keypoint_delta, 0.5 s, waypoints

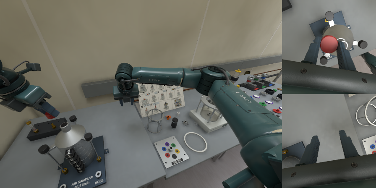R -74 351 433, -7 94 34, 98 1 18, 42. L -325 263 274, 8 96 27, 97 -1 -26, 34. Base. Camera 573, 0 56 83, 100 0 0

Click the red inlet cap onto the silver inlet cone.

R500500500 L541522453478500511497500492
